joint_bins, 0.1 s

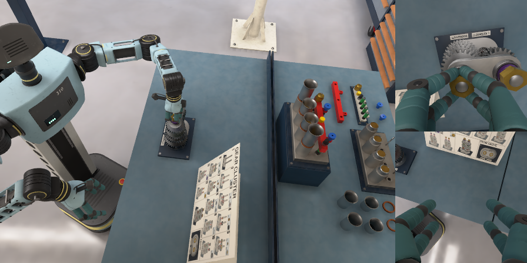R joints 76 61 -47 110 91 -91 96, 502 -218 1165, 37 34 -86, 66 -75 -1, 70, tips 19 -43 130, 19 43 131, -19 43 131, -19 -42 131. L joints 86 52 -72 96 89 -105 -31, 496 254 1072, 0 0 -100, -27 96 0, 0, tips 21 4 131, 19 -10 130, -19 -9 131, -19 12 130. Torso joints 729. Base. Camera 930 -373 2113, -25 49 -83, 87 50 3

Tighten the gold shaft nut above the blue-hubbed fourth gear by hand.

128 128 128 128 128 128 128 160 128 128 128 128 128 128 128 128 128 128 128 128 128 128 128 128 128 128 84 1 128 128 128 128 128 128 128 128 128 128 128 128 128 128 128 128
